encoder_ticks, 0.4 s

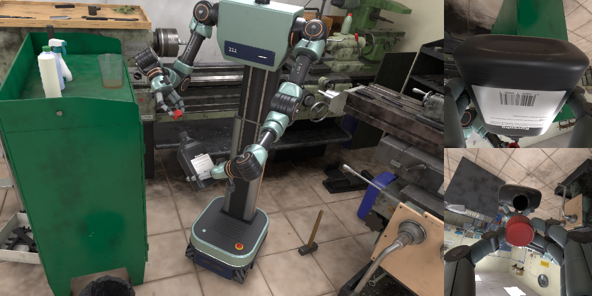R joints 13 14 116 61 -96 -152, 501 -119 1208, 27 73 -63, -96 15 -23, 30, tips 0 -23 145, 12 24 146, -12 24 146. L joints 41 -1 39 -128 96 -21, 562 44 1036, -21 -79 -58, 95 -30 6, 109, tips 0 64 145, 12 -61 147, -12 -62 147. Torso joints 931. Camera 1430 471 1776, -78 -32 -54, -44 89 10
2198,2212,3368,2746,957,324,30,0,-23,145,12,24,146,-12,24,146,2516,2039,2488,592,3136,1810,109,0,64,145,12,-61,147,-12,-62,147,931

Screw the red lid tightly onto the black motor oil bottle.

2184,2127,3351,2684,956,271,15,0,4,132,12,1,137,-12,1,138,2518,2039,2484,594,3136,1808,94,0,31,147,12,-32,148,-12,-34,148,931
